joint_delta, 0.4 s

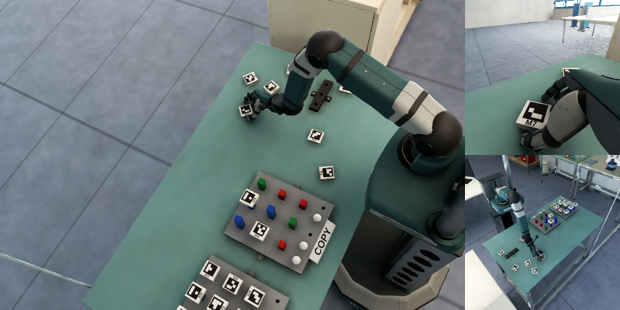R joints 5 65 103 -42 57, 679 -22 13, 50 46 -74, 68 -73 0, 45, tips 16 6 124, 15 88 125, 6 43 73. Torso joints 755. Base. Camera 86 622 1322, 36 -31 -88, -82 -55 -15

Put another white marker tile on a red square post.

R491439456720252493t499503500i500496500m500500501 B500500500
